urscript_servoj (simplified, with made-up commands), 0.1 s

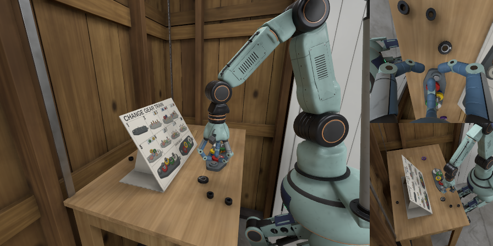R joints -24 0 126 -7 44 58, 307 138 85, 0 -1 -100, 88 -48 0, 30, tips 0 -23 132, 20 11 133, -20 12 132. Torso joints 155. Base. Camera 215 718 404, 33 -90 -29, -94 -34 -2
servoj([-0.4210, 0.0074, 2.1985, -0.1256, 0.7618, 1.0050])
rq_move(201)
set_thumb([0.000, -0.023, 0.132])
set_index([0.020, 0.011, 0.133])
set_middle([-0.020, 0.012, 0.132])
set_torso([0.155])
set_base([0.000, 0.000, 0.0000])

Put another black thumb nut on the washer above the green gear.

servoj([-0.5211, 0.0568, 2.1605, -0.1401, 0.7565, 0.7931])
set_index([0.019, 0.011, 0.132])
